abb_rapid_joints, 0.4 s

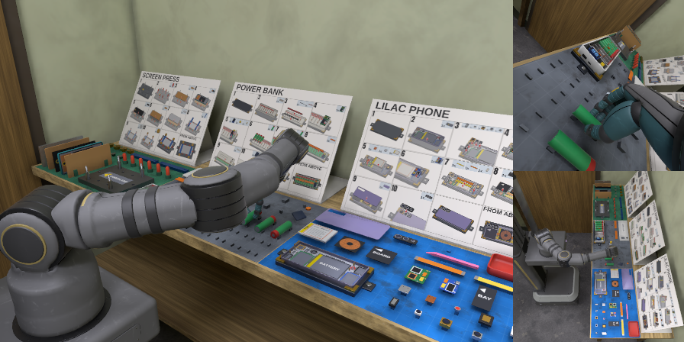R joints 57 82 84 75 -44 76 -77, 524 -31 24, 0 0 -100, 1 100 0, 14, tips 13 25 104, 18 51 106, 4 53 105. Torso joints 488. Base. Camera -184 -594 494, 74 57 -37, 60 -80 -2
MoveAbsJ [57.2,81.5,84.3,75.4,-44.5,76.3,-77.4], vmax, fine, tool0;
g_MoveTo 14.1;
Set_thumb [12.7,25.4,104.4];
Set_index [17.9,51.5,105.7];
Set_middle [3.9,52.8,105.1];
Set_torso [487.8];
Set_base [0.0,0.0,0.0];

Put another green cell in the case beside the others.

MoveAbsJ [57.0,79.4,85.6,74.7,-42.9,78.2,-76.6], vmax, fine, tool0;
g_MoveTo 0.3;
Set_thumb [13.6,31.8,102.8];
Set_index [17.0,45.5,104.0];
Set_middle [3.9,51.4,104.8];
